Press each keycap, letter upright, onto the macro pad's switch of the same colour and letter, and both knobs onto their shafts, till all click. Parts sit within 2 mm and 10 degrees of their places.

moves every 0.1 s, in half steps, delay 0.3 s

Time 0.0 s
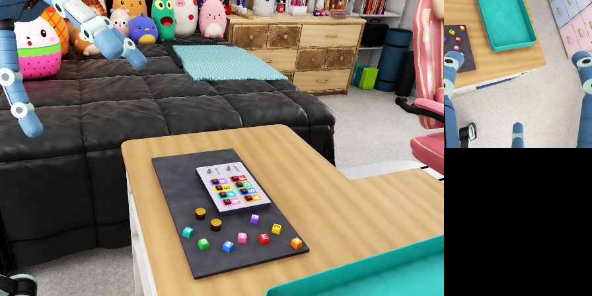C529 R468530334565572476466500406142t500418647i571541647m429541647e359447385

hold
B505499500
B518495500
B533491500
B544489500
B546489501
B540490501
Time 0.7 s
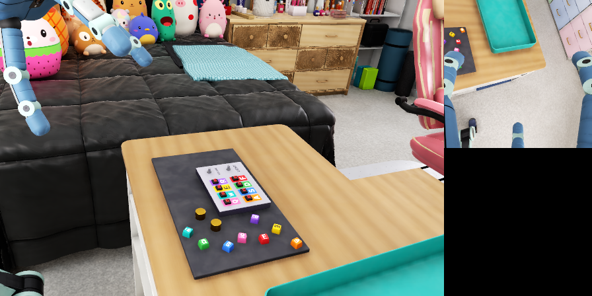C529 R475530334565572477466500406142t500418647i571541647m429541647e366447385

B527493500
B511497500
hold
hold
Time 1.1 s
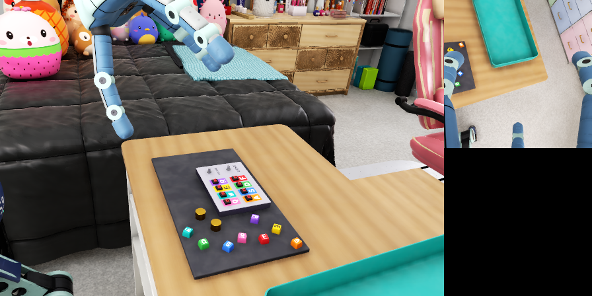C529 R494530336565573477466500406142t500418647i571541647m429541647e384447387

hold
hold
hold
hold
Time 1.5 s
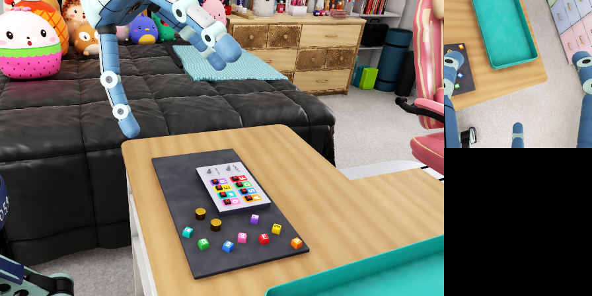C529 R493530336565572477466500406142t500418647i571541647m429541647e384447387

R500500500t500501500i499500500m501500500
R506506503502498502500t500512500i490494500m510494500
R515516510503496506500
R528530517505494512500t500510499i491495499m509495499
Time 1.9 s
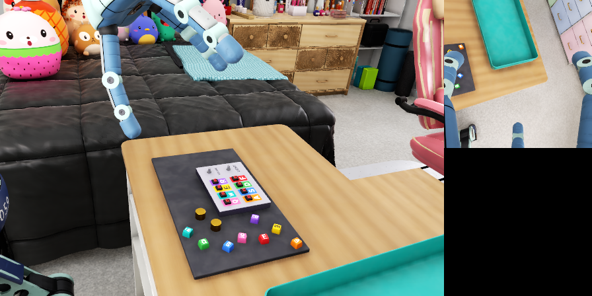C529 R493530336565572477466500406142t500418647i571541647m429541647e384447387

R539544526510492515500t500507499i491495499m509495499
R548560535512488521500t500506500i490494500m510494500
R551572543513486525500t500505500i490494500m510494500
R549578547511486527500t500506500i489494500m511494500
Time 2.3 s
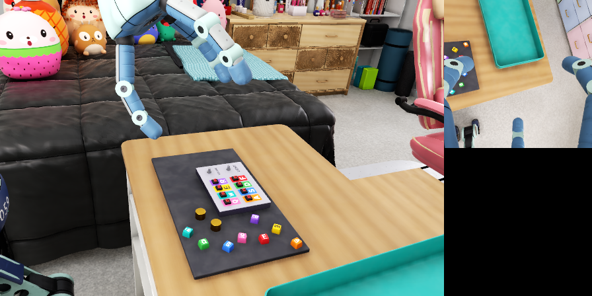C529 R499536340560578482470502405118t500432646i558533647m442533647e392448383

R543580548509488527500t500507500i490494500m510494500
R539584546509488527500t500508500i490494500m510494500
R533586545507490525500t500509500i490494500m510494500
R529588545505490526500t500509500i490494500m510494500
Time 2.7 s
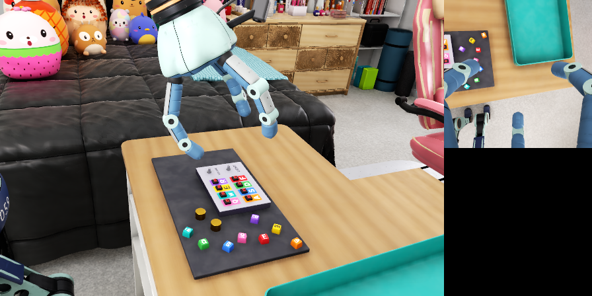C529 R509553350544590494479504402093t500440646i545526647m455526647e412452377

R523592546505490526500t500509500i490494500m510494500
R517594545502490524500t500511500i490494500m510494500
R513596543500492524500t500512500i494497500m506497500
R508594539498494522500t500512500i495498500m505498500
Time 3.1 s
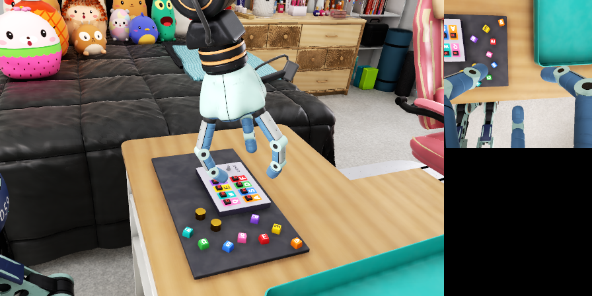C529 R515573360525597501485504401068t500451647i533519647m467519647e431462375

R506594536498494520500t500512500i497498500m503498500
R501588530500494516500t500504499i493496498m507496498
R499576524499494512500t500516494i477486489m523486489
R496564517499496508500t500505499i494497498m506497498
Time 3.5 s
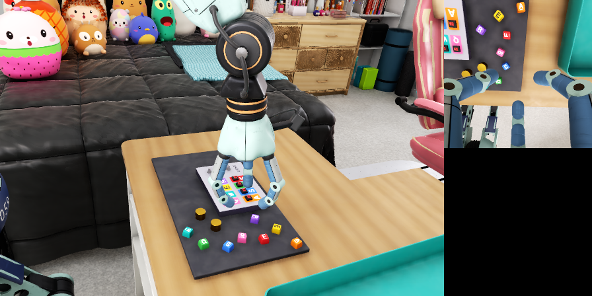C529 R517594369507600501490501401047t500467647i526515647m474515647e447476377

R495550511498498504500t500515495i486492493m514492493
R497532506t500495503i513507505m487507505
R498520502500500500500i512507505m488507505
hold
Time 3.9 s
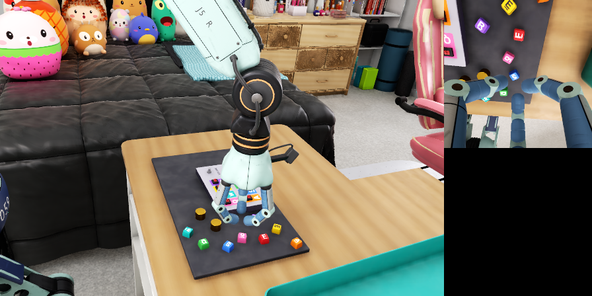C529 R516609373500600500493500400018t500478643i513507642m487507642e455485378

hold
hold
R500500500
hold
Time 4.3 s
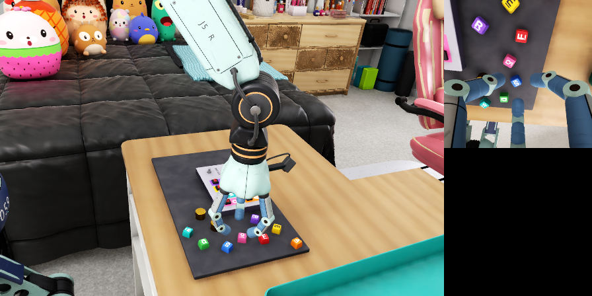C529 R516611373500600500493500400039t500472646i524514646m476514646e456486379

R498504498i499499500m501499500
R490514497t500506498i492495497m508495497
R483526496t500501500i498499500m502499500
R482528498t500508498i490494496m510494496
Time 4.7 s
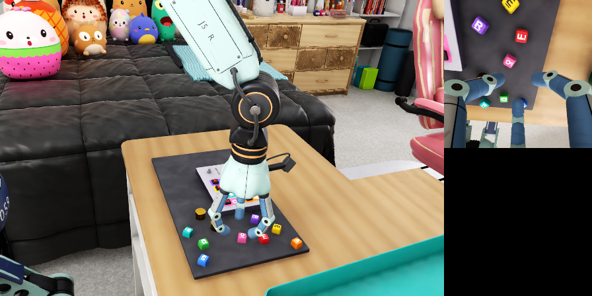C529 R516612373500600500493500400040t500472646i524514646m476514646e456486378

R484524498t500499501i503502501m497502501
R492512499t500498501
hold
R500500500
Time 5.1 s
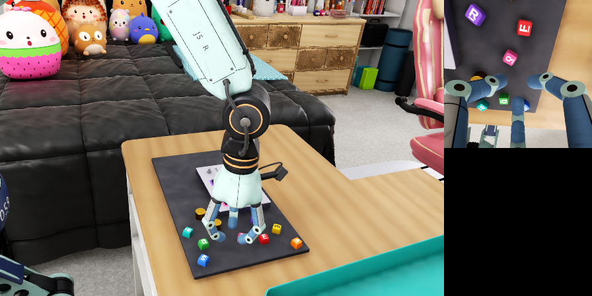C529 R512617372500600500493500400026t500477645i517510644m483510644e458488378

hold
R500500498
R496500496500498500500
R489500491500492500500
R482500486500476500500
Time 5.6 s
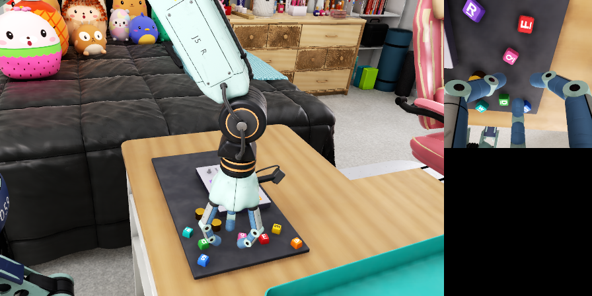C529 R512618372500600500493500400036t500474646i523513646m477513646e458488378

R478500482500458500500
R474500481500442500500
R474500479502430500500
R478500482502424502500
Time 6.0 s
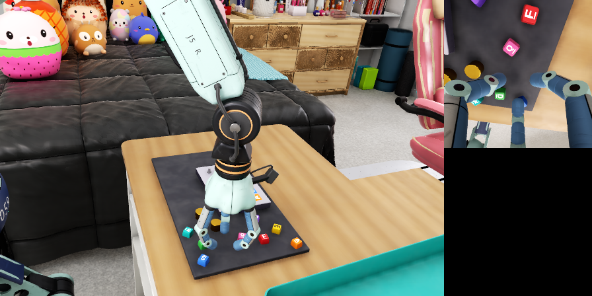C529 R508618370500600500511500401037t500474646i523513646m477513646e456486377

R478500484500422502500
R480500484500428500500
R482500486500438500500
R487500489500456500500
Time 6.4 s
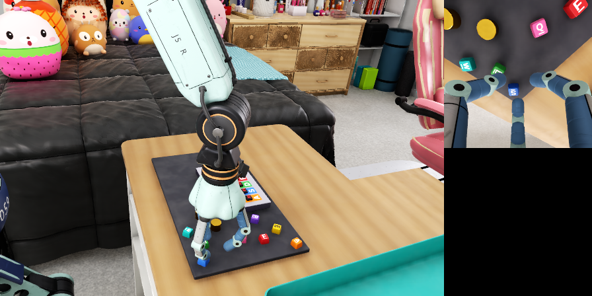C529 R503618365500600500567500425037t500474646i523513646m477513646e455484375

R491500493500472500500
hold
hold
R500502500500498500500t500501500
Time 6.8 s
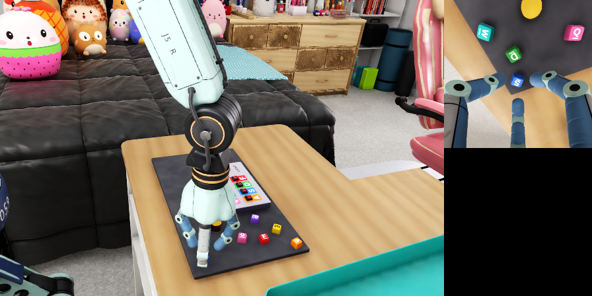C529 R500618363500600500585500447037t500474646i523513646m477513646e454483373

R500514500500490500500t500511500i491495500m509495500
R502524500500484500500
R502524500t500504500i493496500m507496500
R500518500500496500500t500504498i495497498m505497498
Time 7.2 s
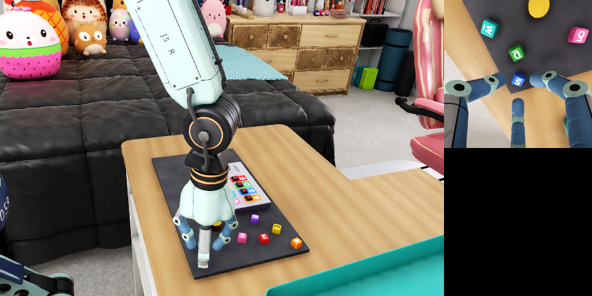C529 R500620363500600500588500453027t500480647i519511646m481511646e454484373

R500510500t500502500i497498500m503498500
Rt500504499i496498498m504498498
Rt500508497i490494495m510494495
Rt500512494i485492491m515492491
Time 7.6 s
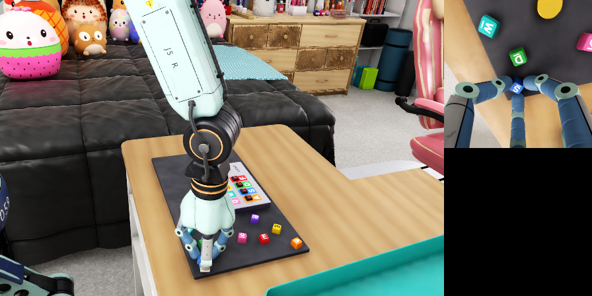C529 R500623363500600500590500456017t500484646i514508646m486508646e456486373

hold
R500500500
R500486500500502500500
R500470502500504500500t500508496i488495494m512495494
R508450515500512500500t500506497i490496495m510496495
R516438537500522500500
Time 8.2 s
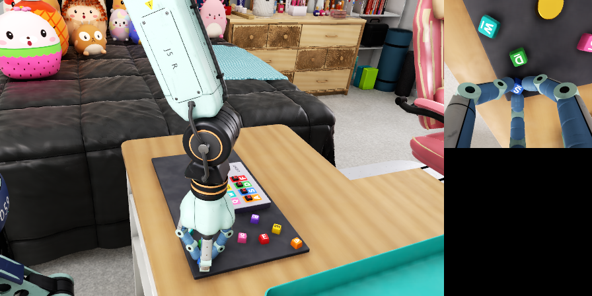C529 R500621363500600500589500455014t500486645i513507645m487507645e456486373

R532450571500532500500
R545474600500538500500
R552492615500542500500t500507497i489496495m511496495
R553498621500544500500t500508496i487495494m513495494
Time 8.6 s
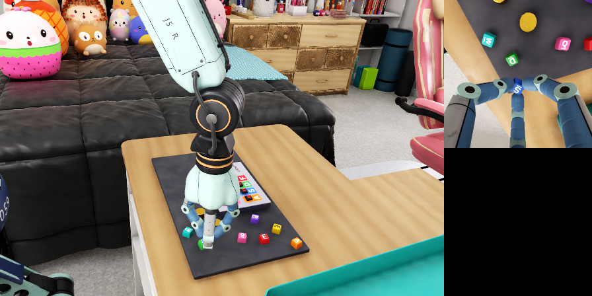C529 R504610371500600500581500442014t500486645i513507645m487507645e451480378

R550502617500544500500t500509496i486494493m514494493
R548504610500542500500t500510495i485493492m515493492
R540508592500540500500
R530514571502536498500
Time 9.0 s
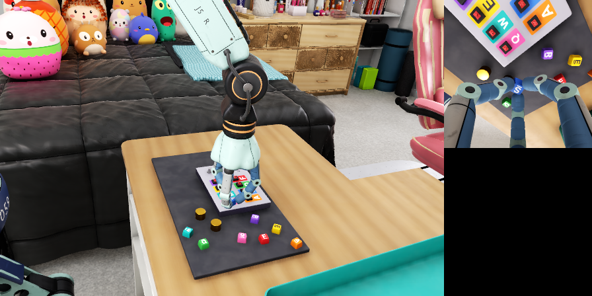C529 R516610400500600499556500417014t500486645i513508645m487508645e455485390

R518520540502526498500
R508520515500516500500
R501512506t500505498i489496495m511496495
R500504502
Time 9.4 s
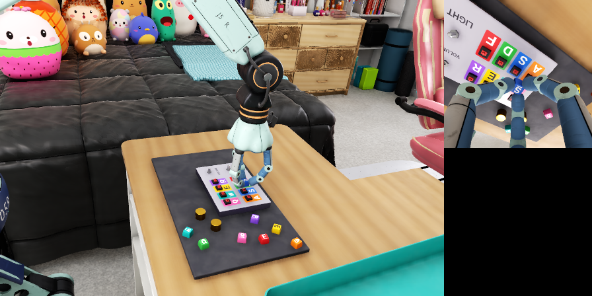C529 R522613413500600500535500406014t500486645i513508645m487508645e458493398

hold
R500500498t500506497
hold
hold
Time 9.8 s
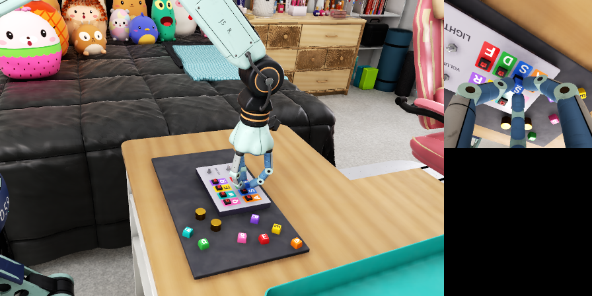C529 R522614413499600500534500406014t500486646i513508646m487508646e459495398

R498500500498500496500
R498500502495500494500
R498504502
R500508500
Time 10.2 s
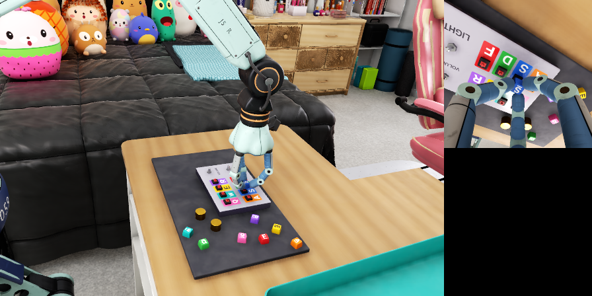C529 R522614413500600499534499406014t500486645i513508646m487508646e459494398

R500512500
R500514500
R500516500
R500516500
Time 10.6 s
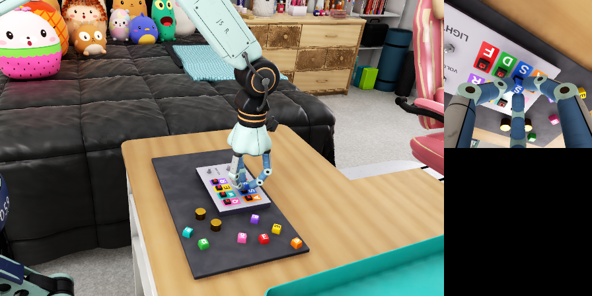C529 R522615413502600498534497406014t500486645i513508646m487508646e459494399

R500522500t500506497i487496493m513496493
R500524498t500507497i485495493m515495493
R500522498t500509496i486491492m514491492
hold
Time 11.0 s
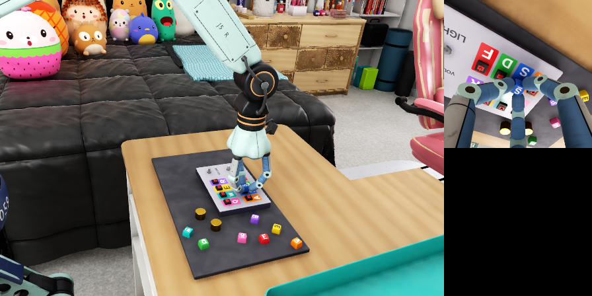C529 R522617413502600498534497406014t500487645i513508645m486508645e459496399

R500510498
R500502498
R500498500
R500494500
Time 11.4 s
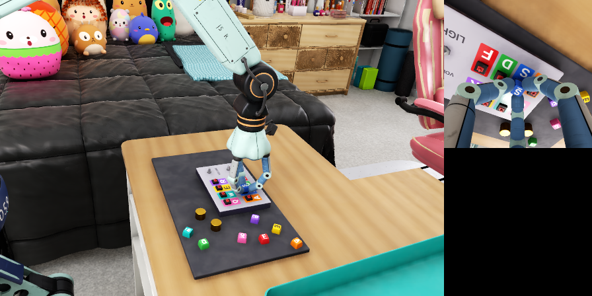C529 R522617413502600498534497406013t500486645i513507645m486507645e459496399

R500494500t500508496i489494494m512494494
Rt500507497i490495495m510495495
Rt500508496i488494494m512495494
Rt500510495i487493493m513494493
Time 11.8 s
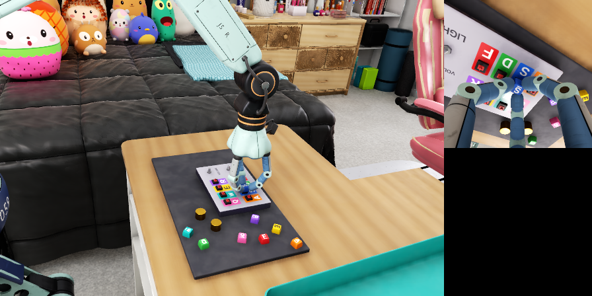C529 R522616413502600498534497406013t500486645i513507645m486507645e459495399

Rt500508496i489495494m511495494
R500496500t500503499i496498498m504498498
R500492500t500499500i501501500m499501500
R500480500t500497500i503502500m497502500
R503470494500498500500t500495500i505503500m496503500
R517472472500496500500t500490501i508505501m493505501
R535480446500492502500t500491501m494504501
R556488418502488502500m496503501
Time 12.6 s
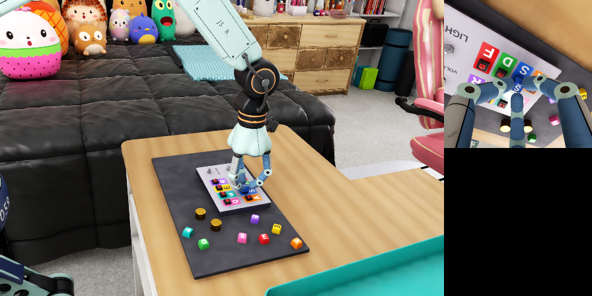C529 R522612413502600498534497406019t500483645i516508645m484508645e458493399

R570496398502484502500
R573502392502484502500t500499500i501501500m499501500
R570508396500484502500
R556524416500484500500m499501500
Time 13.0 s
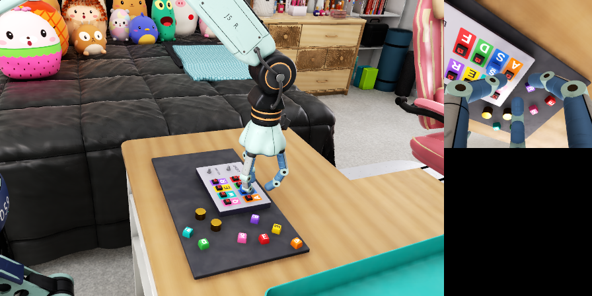C529 R531609399501600499540498409034t500474646i522512646m478512646e462497390

R540538442500486500500
R521536470500490500500
R507528489500494500500
hold
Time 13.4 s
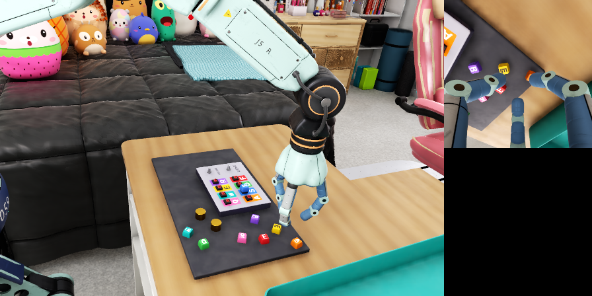C529 R544613379500600500551500414036t500474646i522513646m477513646e469511380

R500506502
R500500502
hold
hold
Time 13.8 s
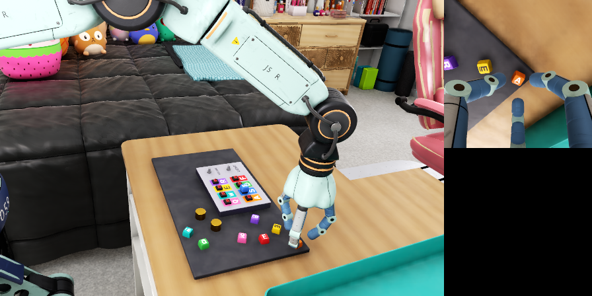C529 R546617376499600500555500416036t500474646i522513646m477513646e470515379

hold
R500514500500498500500t500512500i490495500m510494500
R500526500500496500500
R500524500t500503500i498499500m502499500
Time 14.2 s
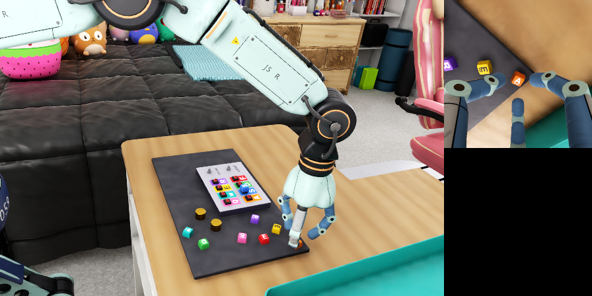C529 R546618377500600500555500416036t500474646i522513646m477513646e470514379

R500518500t500504498i494496497m507496497
R500510500t500502500i498498500m503498500
Rt500505498i494497498m506497498
Rt500509496i489494494m511494494
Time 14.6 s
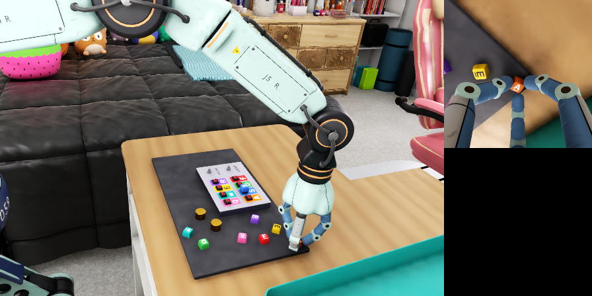C529 R546622377500600500556500417020t500483646i515509646m484509646e471518379

Rt500513494i484491491m516491491
hold
Rt500511495i485493492m515493492
R500494500500496500500
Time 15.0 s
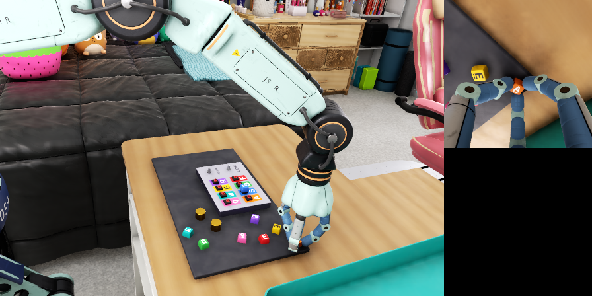C529 R546623377500600500556500417014t500485646i513507645m486507646e471518379

R500484500500490500500
R500470500502472500500
R496458504502452500500
R489456513500428500500
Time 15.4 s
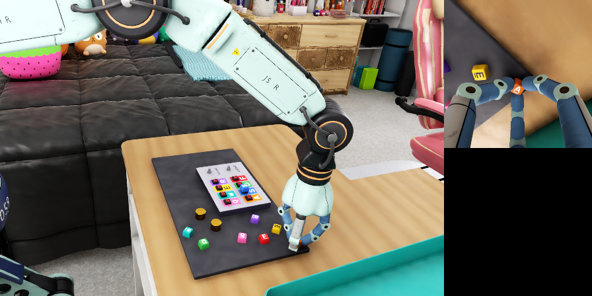C529 R546621377500600500559500419014t500486646i513507645m486507646e471517379

R482460524500412500500
R475468535500404500500
R470478543500400502500
R465488548500400502500
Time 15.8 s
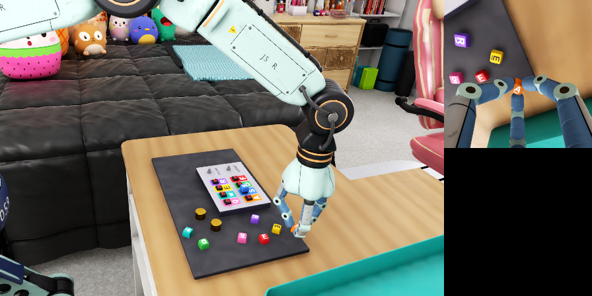C529 R544612379500600500591500458014t500486646i513507645m486507646e468508381

R465496548502400502500
R465498548502400502500m516494491
R467500546500400500500
R467500546500402500500
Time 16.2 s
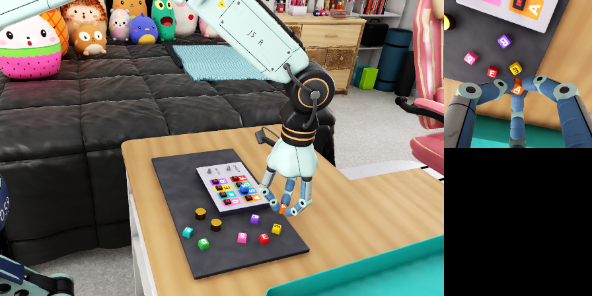C529 R537609389500600500595500531014t500486646i513507645m486507646e464500386

R468502544502402502500
R472502539502402502500
R472506537500402502500
R475512533500408500500
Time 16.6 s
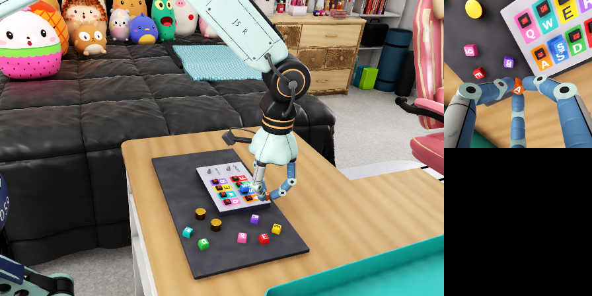C529 R529609400500600500540500592014t500486645i513507645m487508646e461495391

R483516526502418500500
R489514513502440500500i484494491
R496512504500466500500
R498508500500484500500
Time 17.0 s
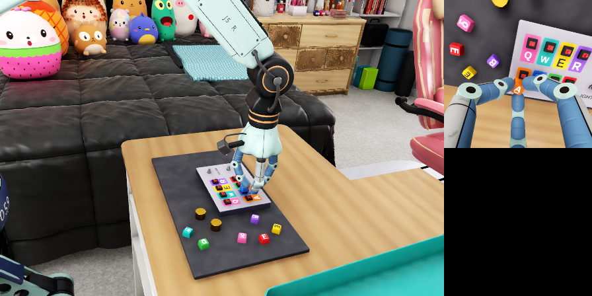C529 R524612406500600500482500598014t500486645i513507645m487508646e459494395

R500502500
hold
hold
R500504498502500502500
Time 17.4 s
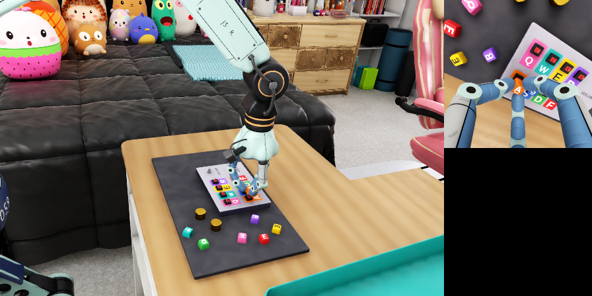C529 R524613407500600500466500594014t500487645i513508645m487508646e459494395

R500506498504500502500
R500508498
R498510500
R498514500
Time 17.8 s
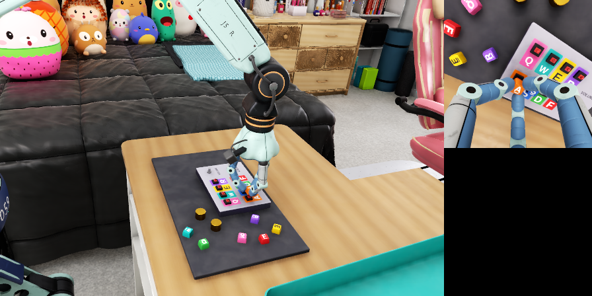C529 R524614407500600502466498594014t500487645i513508645m487508646e460495394

R500514500
R502516500
R500516500
R500520500
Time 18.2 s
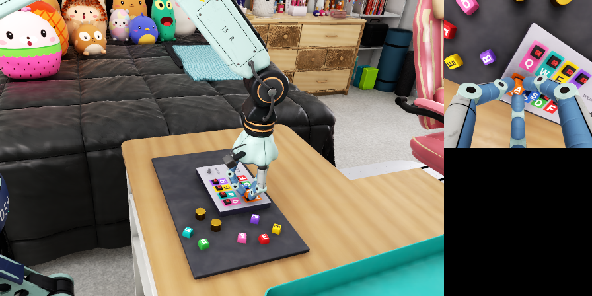C529 R524616407500600502466498594013t500487645i513508645m487508645e461496394

R500524500t500508496i484494492m516494492
R498522500t500509495i486491492m514491492
R498520500
R498512500
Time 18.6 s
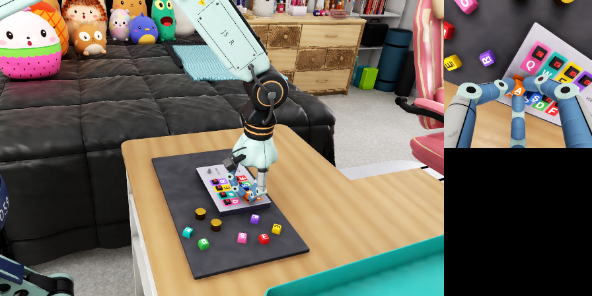C529 R524617407500600502466498594013t500487644i513508645m487508645e461497394

R498502500
R498496500
R500494500
R500494500
hold
